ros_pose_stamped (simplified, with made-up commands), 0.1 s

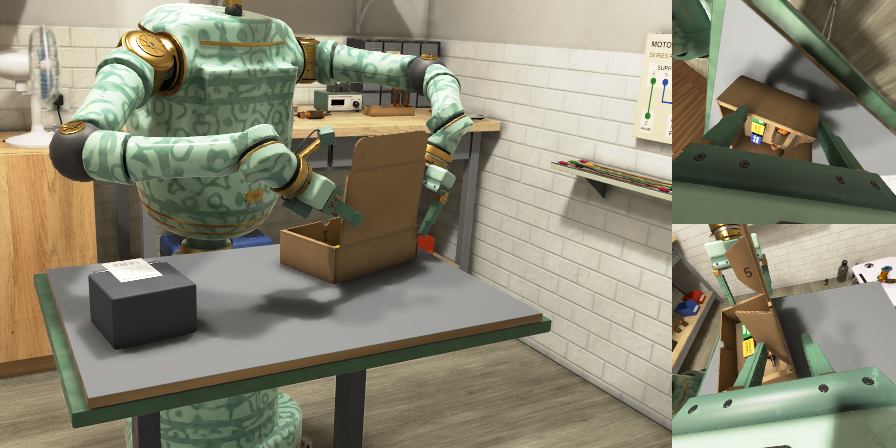R 539 -190 141, 20 81 -56, 96 -27 -6, 48. L 517 34 82, -20 -42 -89, 98 -9 -18, 96. Base. Camera 1217 -1135 453, -57 78 -27, 80 60 4
right_pose: {position: {x: 0.5385, y: -0.1896, z: 0.1406}, orientation: {x: -0.712, y: -0.521, z: -0.360, w: 0.303}}
right_gripper: {position: 0.0484}
left_pose: {position: {x: 0.5174, y: 0.0343, z: 0.0823}, orientation: {x: 0.703, y: 0.670, z: -0.222, w: 0.087}}
left_gripper: {position: 0.0964}
base: {forward: 0.0000, left: 0.0000, turn_left: 0.000}

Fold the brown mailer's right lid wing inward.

right_pose: {position: {x: 0.5459, y: -0.1694, z: 0.1415}, orientation: {x: -0.689, y: -0.553, z: -0.360, w: 0.300}}
right_gripper: {position: 0.0265}
left_pose: {position: {x: 0.5175, y: 0.0350, z: 0.0700}, orientation: {x: 0.708, y: 0.668, z: -0.208, w: 0.091}}
left_gripper: {position: 0.0916}
